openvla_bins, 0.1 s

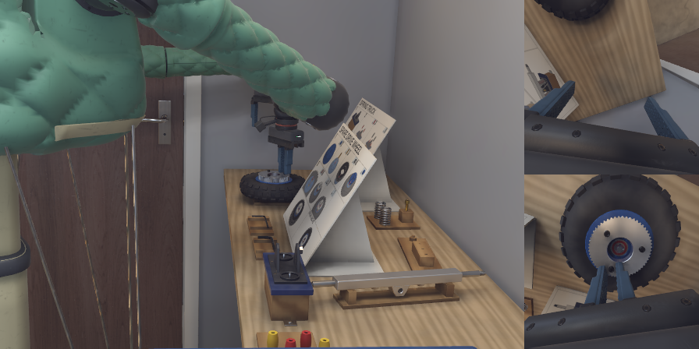R 66 -16 2078, -3 97 25, -60 -21 77, 15. L 27 -159 2280, -3 97 25, -85 -16 50, 110. Base. Camera 591, 3 -97 -25

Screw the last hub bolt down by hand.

128 128 128 129 90 118 35 128 128 128 128 128 128 255 128 128 128
